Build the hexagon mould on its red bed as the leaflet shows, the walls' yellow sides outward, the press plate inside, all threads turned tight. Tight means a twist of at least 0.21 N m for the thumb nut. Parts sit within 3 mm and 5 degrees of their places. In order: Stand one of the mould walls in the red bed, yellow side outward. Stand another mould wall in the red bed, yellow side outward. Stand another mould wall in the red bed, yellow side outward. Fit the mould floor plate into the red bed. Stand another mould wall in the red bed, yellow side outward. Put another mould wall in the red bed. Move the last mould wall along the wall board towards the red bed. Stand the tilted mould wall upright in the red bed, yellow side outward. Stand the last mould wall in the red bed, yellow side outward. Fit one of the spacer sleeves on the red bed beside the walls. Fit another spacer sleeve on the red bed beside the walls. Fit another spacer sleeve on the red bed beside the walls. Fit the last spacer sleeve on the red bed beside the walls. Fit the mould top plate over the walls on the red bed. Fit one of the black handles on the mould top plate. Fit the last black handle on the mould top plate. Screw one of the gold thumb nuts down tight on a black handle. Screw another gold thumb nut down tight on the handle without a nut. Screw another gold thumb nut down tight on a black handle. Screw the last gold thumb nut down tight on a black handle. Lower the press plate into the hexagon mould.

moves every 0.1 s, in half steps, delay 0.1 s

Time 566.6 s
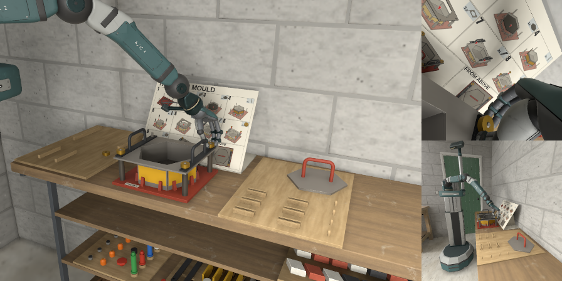C520 R501609536520596482568500574017t514530624i521564625m504560625e413502490

R502500501517526510500
R500500500525536514500m500489495
R501500498528538513500t507538482i491479490m500487494
R501500498528540513500
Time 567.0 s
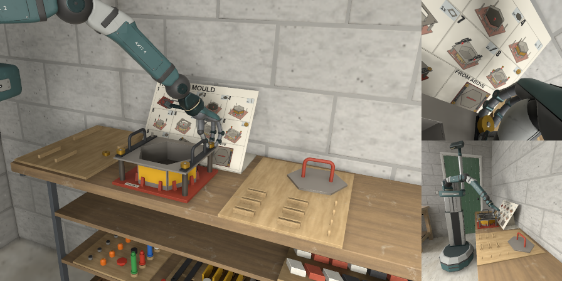C520 R500609537509599494582496557014t509531623i527559624m504560625e414502489

R502500497526540515500t512537482
R506500492526540515500t517537483m502483492
R502502491528540513500
R500502493528540513500
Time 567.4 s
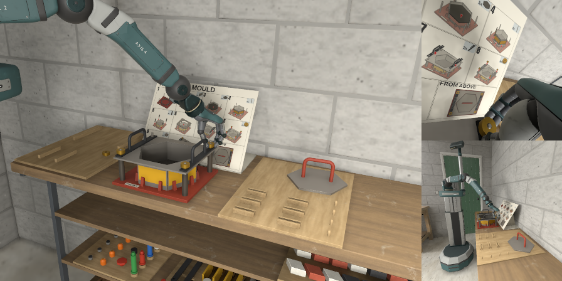C520 R501609537500599512594496533016t506531623i518562625m504561625e414501488

R498502493526540515500t519537482m501484493
R498504493522530511500
hold
Rt522538482
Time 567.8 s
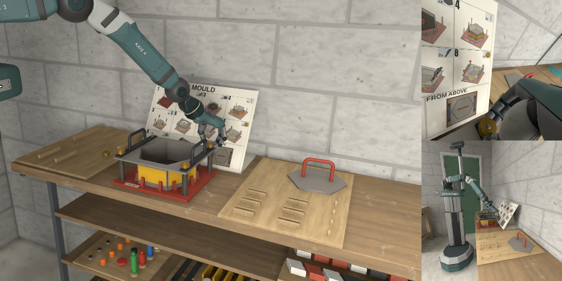C520 R501609537497597525599499513016t504531622i518562625m503562625e415501487

R497504498
R497504498500502503500t519535485i502478491m501485493
Rt508516496i501489497m501493498
Rt497500499i499500500m500501500
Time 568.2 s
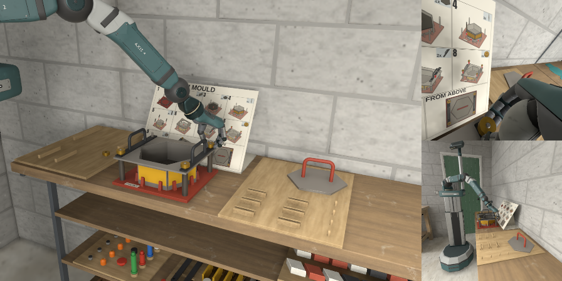C520 R501609536497597525599500513017t507531623i519563625m503561625e415501487

Rt498498499i499502500m500503500
Rt499496500i499504500m500504500
Rt504491501i500508500m501508500
Rt509490502i501509500m501508500
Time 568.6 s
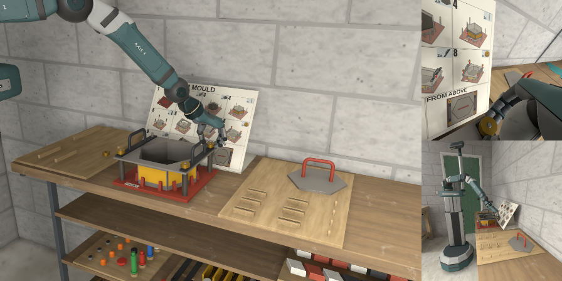C520 R500609537496597525599501513026t505527623i518568625m503567626e415501487

R500500500t509494502i503505500m501504500
Rt506500501i503498500
R500498500494490495500m500499500
R499498502483474490500
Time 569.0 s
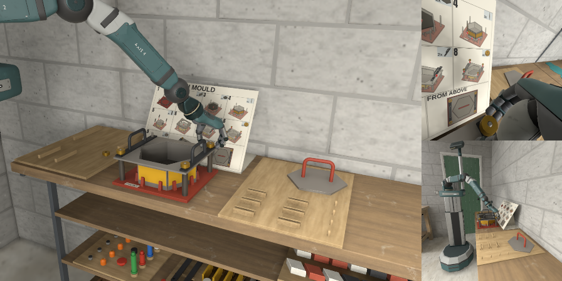C520 R500610537497597524599500515034t514522624i521571625m504571626e415501487

R498498506475464486500t501501500
R498498506472462487500
R498500506472462487500
R496500505472462487500
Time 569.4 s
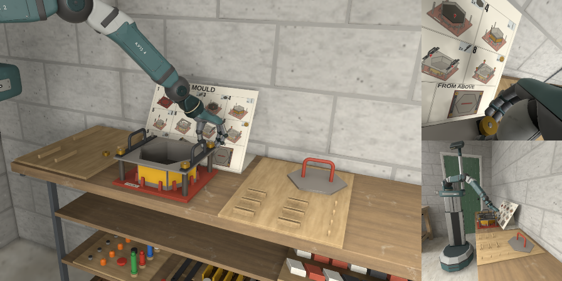C520 R500609537502600506591496541033t515523624i521570625m504571626e414501488

R496500505472462487500
R496500505474462485500
R496500505474462485500
R496500505475462486500
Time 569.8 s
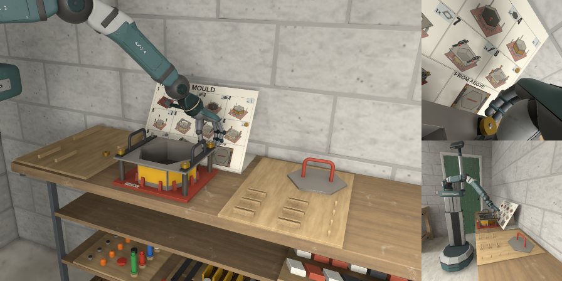C520 R500610537513599489576497565033t517523625i521570625m504571626e414502489

R498500503482472491500
R500500500491486496500
Rt495502500
Rt494502499
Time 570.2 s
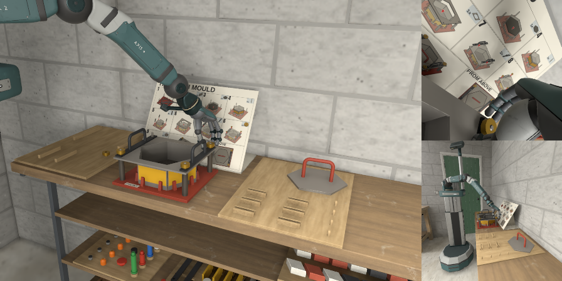C520 R499610537519597482567500574033t519522625i521570625m504571626e413502490

Rt494504499i500498500m500497500
Rt495506500i500495500m500494500
Rt496505500
Rt496506500i500495500m500494500
R503500500t496508499i500495500m500497500
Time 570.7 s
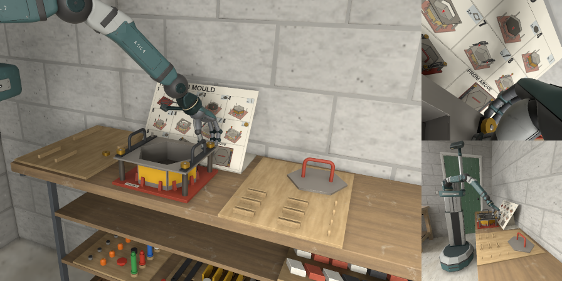C520 R499610537519597482567501574028t519523625i521566625m504566626e413502490

Ri500495500m500499499
Rt496509499i500500499
Rt495509499i500501500
Rt495509499
Rt495510499
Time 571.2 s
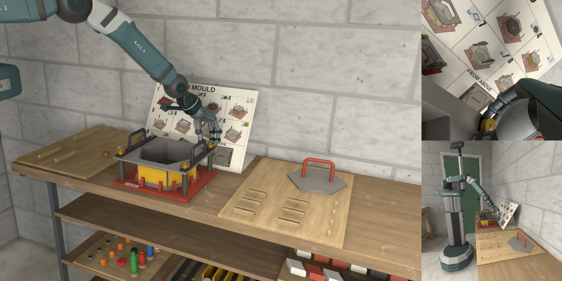C520 R499610537519597482567501574024t520526626i521565626m504566626e413502490

Rt495511499
hold
Rt495512498
Rt495513498
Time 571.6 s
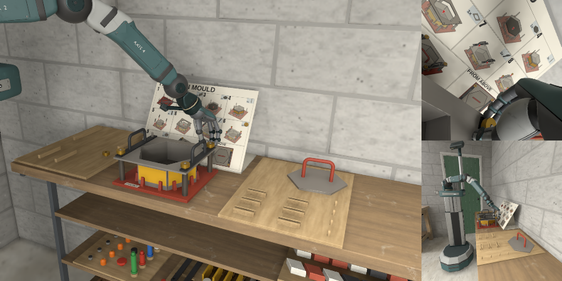C520 R499610537519597482567501574021t521529627i521565626m504566626e413502490

hold
Ri500497499
Rt496524492i499487496m501493498
Rt498537483i499478492m501488496
Rt500544476i499474489m501485494
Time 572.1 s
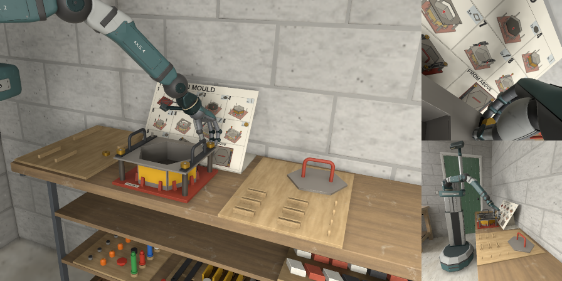C520 R499610537519597482567501574016t522533626i521563625m504566625e413502490

R507500498508512503500
R509498492518528509500t495530482i500477489
R505496484525538514500t495517490
R503496480528542513500t494511493i503481491
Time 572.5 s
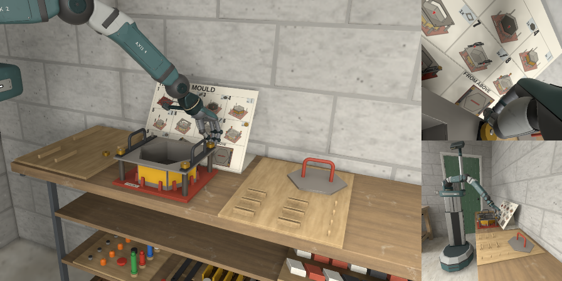C520 R500610539514598488575498566000t527562614i518556623m504559623e413502490

R502498481528542516500
R503500480528542516500t492512492i501480491
R503500477528542516500i502481491
R502500474529542515500
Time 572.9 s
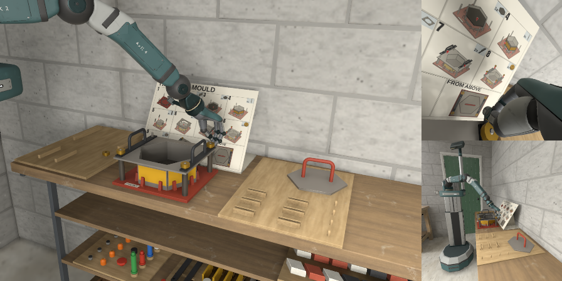C520 R501609539503600505590496543000t527562615i517555623m505560623e414502488

R501500473529544515500t493511493i502482492
R501502476529542515500t490505496i499487495m500493497
R499502479520532513500t488499500i498492498m500495499
R494502481510516507500t489491503i500496500m500498500
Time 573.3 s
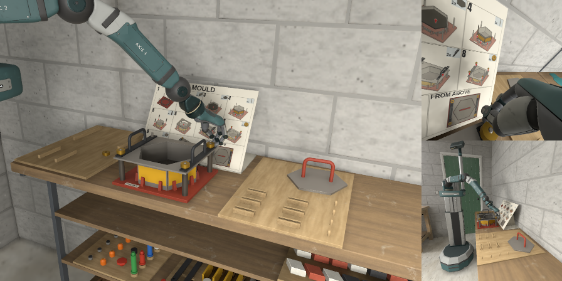C520 R502609537498597524599498515000t529561614i519556624m504559623e415501487

Rt489485505i500500501m500503501
Rt489482506i500502502m500504501
hold
Rt492494504i500494499m500499500
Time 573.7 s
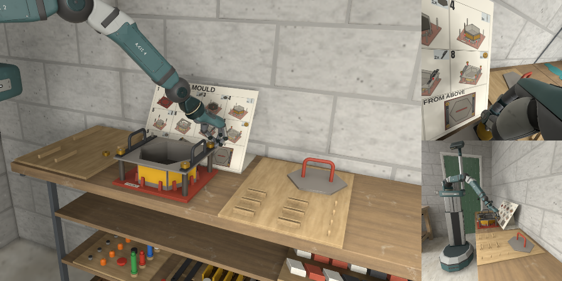C520 R501608537498597526599499512000t525554616i519561627m504562624e415501487

Rt493493505i500496499m500499500
Rt492484506i500503499m500503500
Rt491473507i501510500m500508501
Rt491469508i502510500m500508501
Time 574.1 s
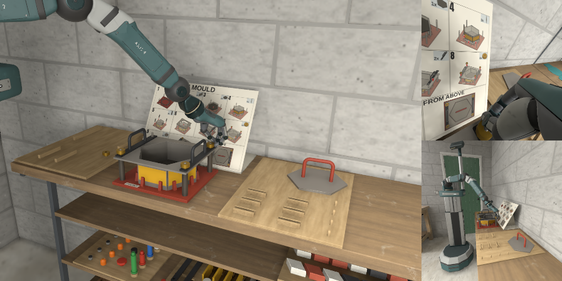C520 R502608537498596526599499512000t524553616i519563627m504563625e415500486

R494510495t490466508i502506500
Rt490467506i501502499
Rt488468506i501500499
Rt488466505
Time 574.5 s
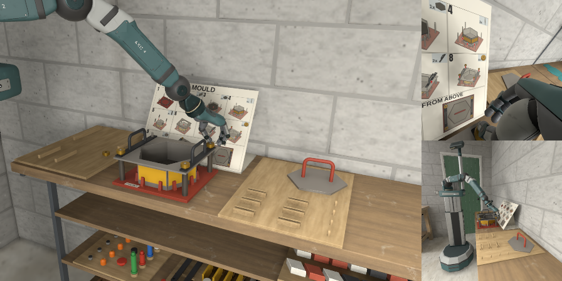C520 R502607537498596527599499512018t520537620i521571626m504570626e415500486

Rt488466504
Rt488465503
R485522494492492501500t488465502
R484524495482478497500t488465501
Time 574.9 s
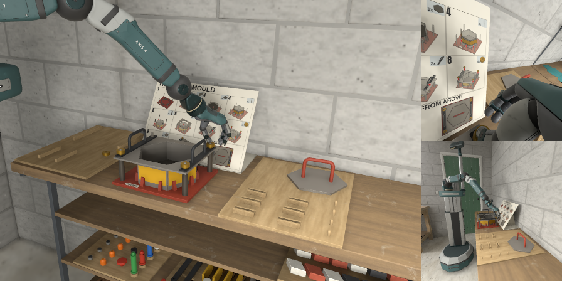C520 R503606537499596527599498512022t518533622i521571626m504570626e415500486

R481526498474466491500t487464501
R486528499471462488500t489470499
R500502507474462485500t504510501
R496498505472462487500t508522501
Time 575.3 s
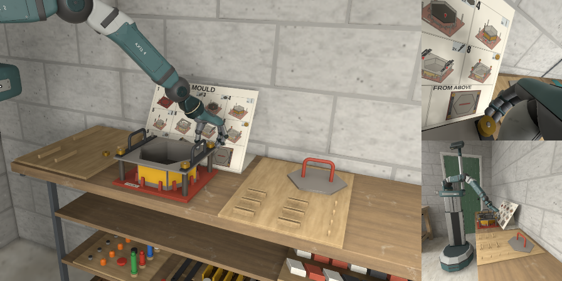C520 R501610536501600509593496535057t506499624i521571626m504570626e414501488

R495498504472462487500t508522501
R496498505472462487500t504512499
R498500506474462485500t502505499
R498500506474462485500t500504499
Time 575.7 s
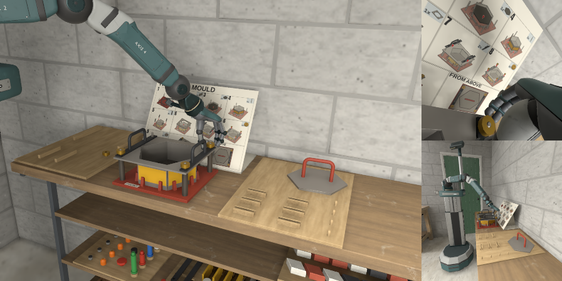C520 R500609537510599492580497560036t516520625i521571626m504570626e414502489

R498500503480470490500t498505499
R502498501489484494500t496506499
R503498500t494506499
Rt492507499
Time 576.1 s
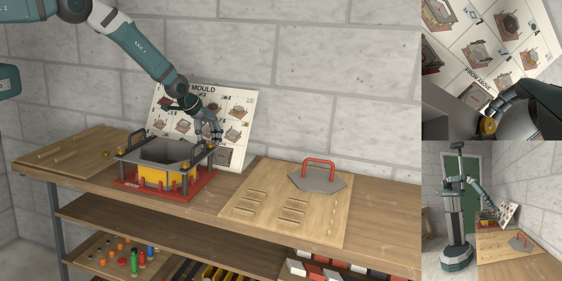C520 R500609537519597482568500573035t521520625i521571626m504570626e413502490

Rt491507499
Rt494507500i500493500m500495500
hold
Rt495508499i500493499m500494499
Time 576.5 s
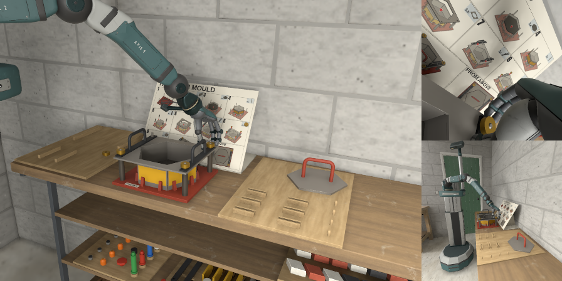C520 R500609537519597482568500573030t520521626i521566626m504566626e413502490

Rt495510499i500497499m500494500
Rm500499500
hold
Rt494511499
Rt494511499i500499500
Rt494512498
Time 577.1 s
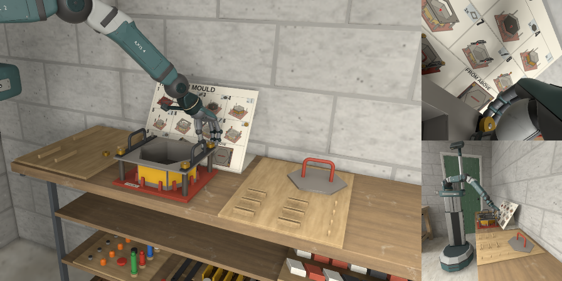C520 R500609537519597482568500573027t522524626i522565626m504566626e413502490

Rt494513498
Rt493513498
hold
Rt493513498
Rt493513498
Rt493514498
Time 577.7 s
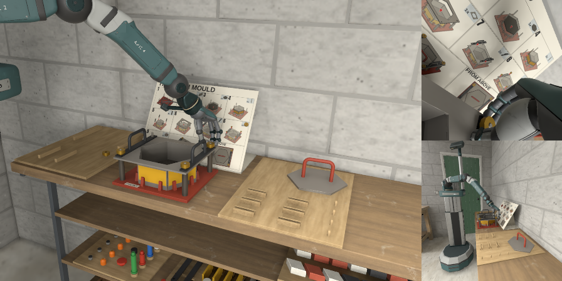C520 R500609537518597482568500573023t522528627i522566626m504566626e413502490

hold
Rt492515497
Rt493517495i499493498m500496498
Rt495531488i499484494m500491496
Rt497543479i498475490m500486494
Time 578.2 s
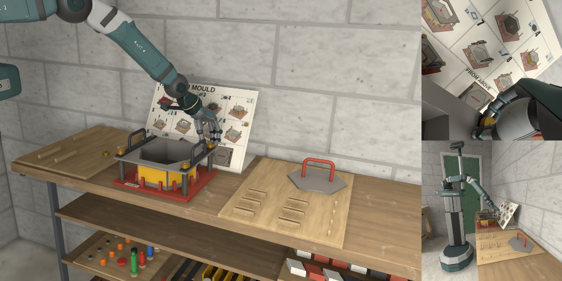C520 R499609537518597482568500573019t523532626i521565626m504566626e413502490

R507498498506508502500t498544477i498474489m501485494
R511496496517524508500t497542477
R511498488524536511500t494527484m501488495
R511496486528540513500i496481491
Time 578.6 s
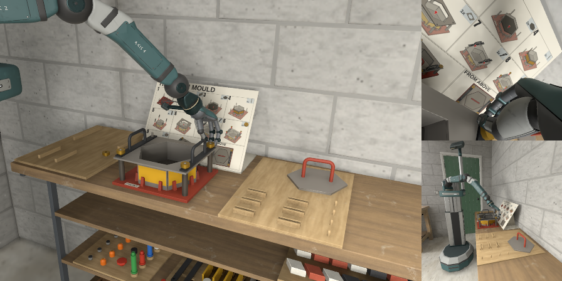C520 R500610538514598487575498567000t528549621i525557624m505563625e414502490

R509496484529542515500i495483492
R508498483529544515500i496482492m500488495
R504500481529542515500
R503500480528542516500i496482491
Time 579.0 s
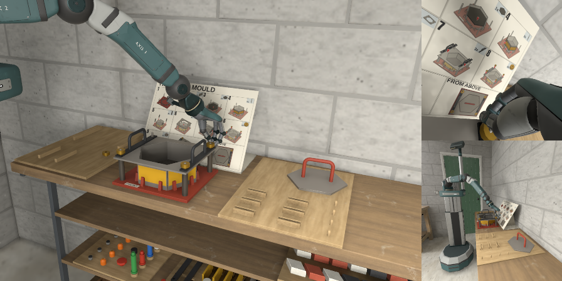C520 R501609538504600504590495543000t530554619i527556624m504560624e414502488

R498500486528542516500t490522486i491483491m500491496
R497500488529540515500
R498502486522532511500i494480491
R494502488512518507500t493518488i500479490
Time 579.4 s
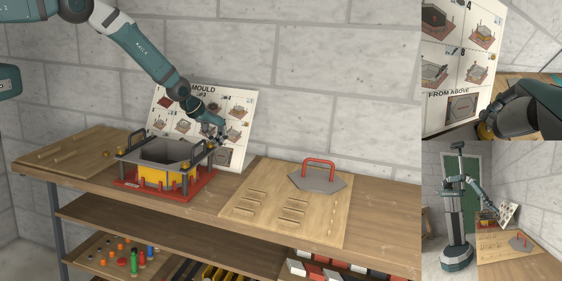C520 R502609537498597523599498516000t528559616i519558624m504557623e415501487

Rt492516490
hold
Ri501478490
hold
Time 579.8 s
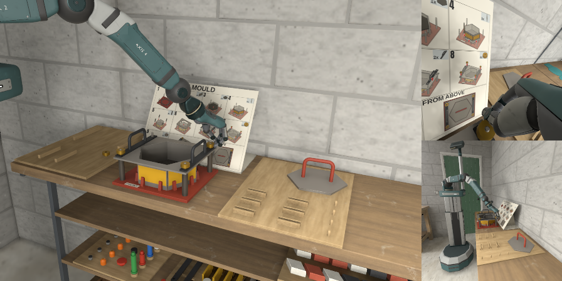C520 R502609537498596526599499512000t527561616i517558624m504556623e415501487

hold
Rt495512492i500480490m501494497
Rt493497500i500491497m501500500
Rt490474506i499506501m500509502
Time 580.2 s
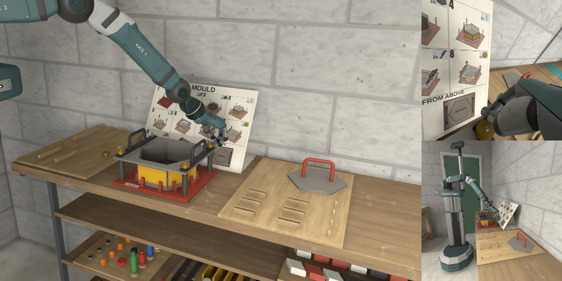C520 R502609536498597526599499512000t534559616i525557624m504557623e415501486

Rt486469506i496514503m500513502
Rt487467506i499514503m500513502
Rt486467506i499509501m500507501
Rt484468506i499502499m500502500
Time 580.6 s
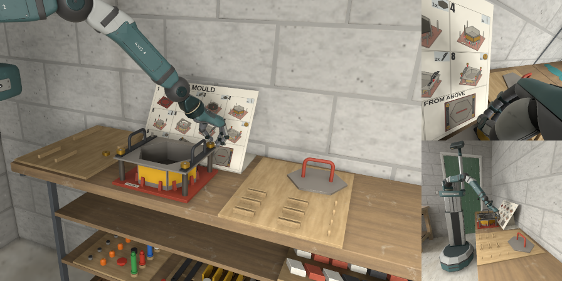C520 R502608537498596527599499512015t526541618i521571627m504570625e415500487

R493514492t484471505m500499500
Rt483473504
R497516498t490485502
R500498500497494498500t502507501i501499499
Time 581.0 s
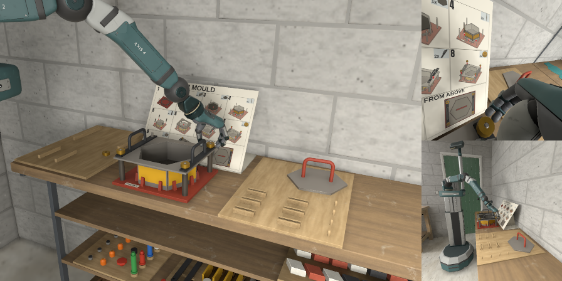C520 R501609536497597526599500512046t509510624i520571626m504570625e415501486

R498496503486480495500t507513501
R499498504477468490500t506511500
R498500506474462488500t503506500
R496500505474462485500
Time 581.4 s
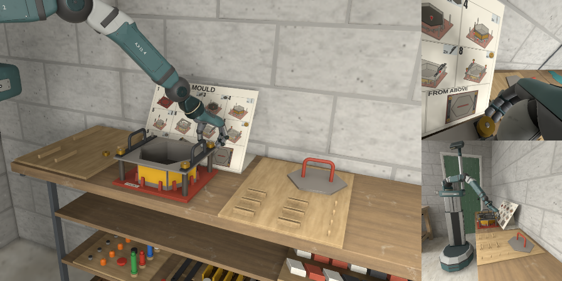C520 R501609536499599515596497527034t514521624i521570625m504570625e415501487

R496498505474462485500
R496498505474462485500
R498500506472462487500
R498500506472462487500
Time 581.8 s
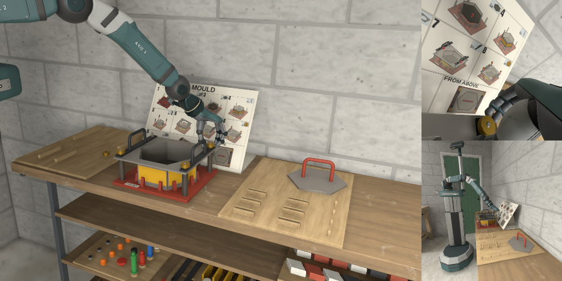C520 R500609536507600497585495553032t516523625i521570625m504570625e414501489

R498500503474462485500
R498500503478468489500t497502499
R500500500488482493500t494502499
Rt492502499
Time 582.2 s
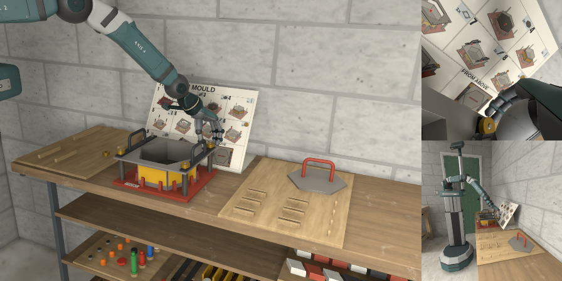C520 R500609537518597483569500572033t521522625i521570625m504570625e413502490

Rt491503499
R504498498500500500500t490503499
Rt489503499
Rt487503499
Rt492505500i500497501m500495500
R505498496t494505500
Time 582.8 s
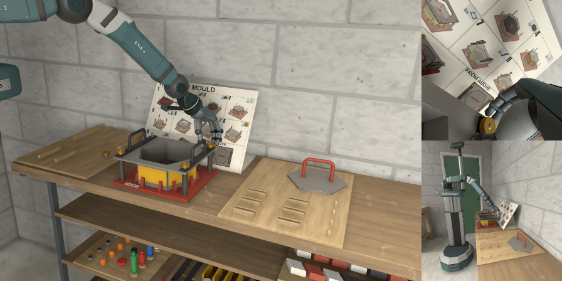C520 R500609537519597483568500573032t521522625i521570625m504569625e413502490

R504498498i500496500m500495500
Rt494506500i500493500m500495500
Rt493507500m500495500
Rt493508499i500497500m499500500
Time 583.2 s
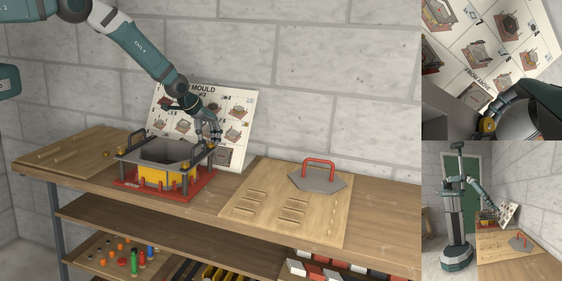C520 R500609537519597483568500573026t522523626i521564626m504564626e413502490

Rt493510498i500500499m500501499
Rt493511498
hold
Rt493510499
Rt493510499
Rt493511499
